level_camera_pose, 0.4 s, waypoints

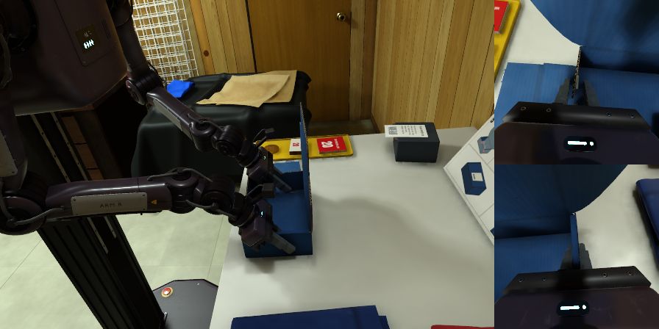R 9 572 532, 64 77 -4, -7 0 -100, 9. L 25 578 766, 64 77 -5, -7 -1 -100, 25. Base. Camera 1405, -8 54 84, 99 15 0
R502643383564577496493500400009 L506645442564577495493499400025 B500500500

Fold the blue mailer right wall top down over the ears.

R502643383564577496493500400004 L506645442564577495493499400036
